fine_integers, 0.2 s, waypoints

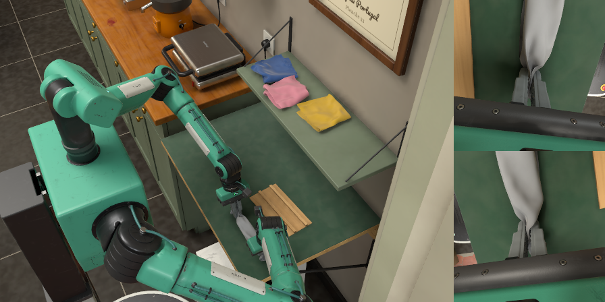R 483 -102 16, -1 26 -96, 100 0 -1, 5. L 485 74 17, -1 -27 -96, -100 0 1, 6. Base. Camera 27 -932 1504, 27 63 -72, 89 -45 -5
48295,-10183,1572,-20721,-20767,-2694,547,48490,7380,1668,20746,-20743,2724,573,0,0,0

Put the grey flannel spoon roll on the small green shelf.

48302,-10151,1684,-20734,-20782,-2687,672,48500,7409,1882,20764,-20764,2718,691,-1,-1,0
